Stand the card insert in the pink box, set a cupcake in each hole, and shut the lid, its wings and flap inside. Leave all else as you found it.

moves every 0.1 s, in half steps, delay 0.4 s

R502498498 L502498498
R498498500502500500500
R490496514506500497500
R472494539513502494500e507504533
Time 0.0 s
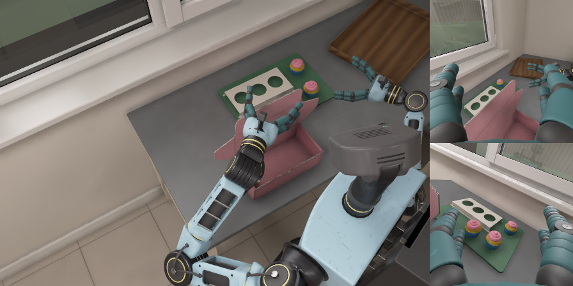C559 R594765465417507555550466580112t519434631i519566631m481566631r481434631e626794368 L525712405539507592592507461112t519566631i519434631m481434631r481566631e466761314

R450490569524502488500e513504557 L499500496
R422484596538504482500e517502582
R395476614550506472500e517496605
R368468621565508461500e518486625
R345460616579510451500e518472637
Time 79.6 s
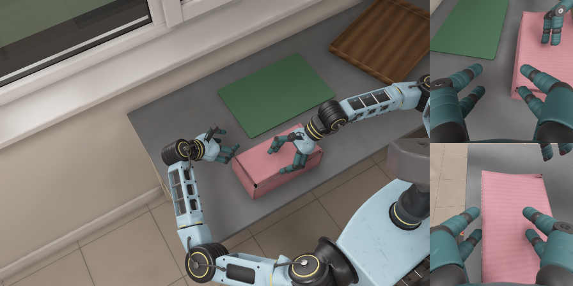C559 R535784400436572472458498591057t519463631i519537631m481543631r481464631e645746431 L490775410560562550563501423050t518533631i519467631m481467631r481534631e479760311

Rm500496500
Rm500499501
Rm500501502
R503504495t500496500i500505500m500507502r500494500
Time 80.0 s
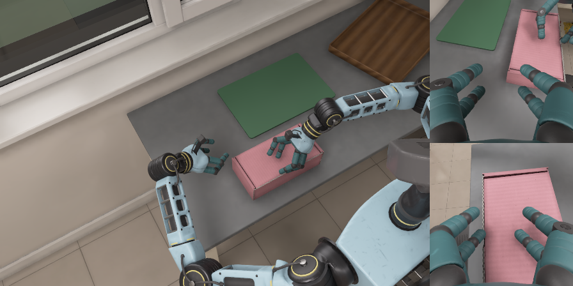C559 R535785400439572468458505591057t519463631i519537631m481527629r481466631e644746431 L484772403559561552566501425050t518533631i519467631m481467631r481534631e477759304

R504494497t500484500i500516501m500523503r500483501
R504482501498502500500i500516500m500527501r500484500
R516462514499504504500m500530500
R534446525501504508500m500517498
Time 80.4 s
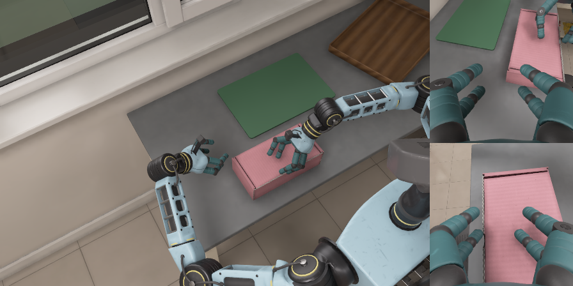C559 R535785400439572468458505591062t519461631i519539631m481529630r481461631e644746431 L484772402560561552565500424050t518533631i519467631m481467631r481534631e477759305

R561442541504506512500m500504499r500498500
R582450554506508513500m500497499
R593462564506508511500m500496500
R600470569506508511500
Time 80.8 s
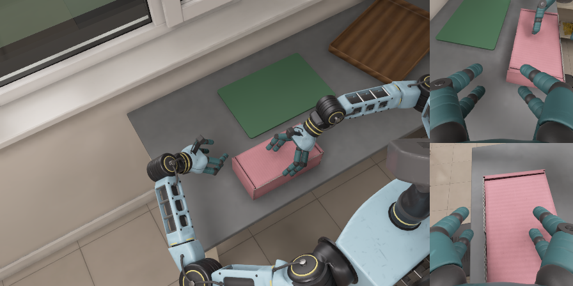C559 R537780402437571468459505591089t519447631i519552631m481556632r481448631e648744431 L483773403560561552565500424050t518533631i519467631m481467631r481534631e477759305

R601476571506506509500
R603478572506506509500
R603480572506506511500
R603482572506506511500
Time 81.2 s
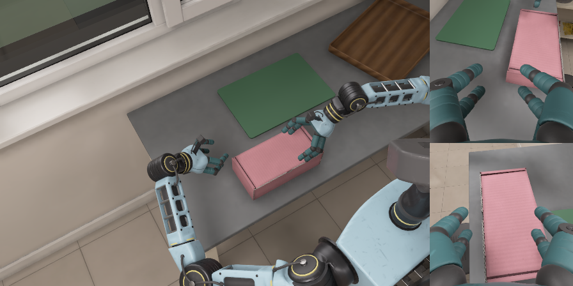C559 R552772413431567474464498593090t519447631i519553631m481554631r481447631e666740425 L484772403560561552565500424050t518533631i519467631m481467631r481534631e477759305

R600484569506506511500
R594484566506504511500
R575488553506504509500
R555490538503502508500
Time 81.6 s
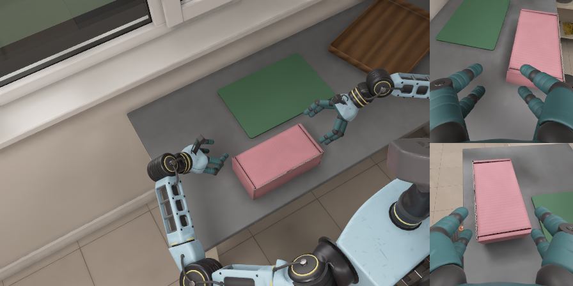C559 R569768425425563479468493594090t519447631i519553631m481553631r481447631e683734414 L484772403560561552565500424050t518533631i519467631m481467631r481534631e477759305

R530494522
hold
hold
R502500498
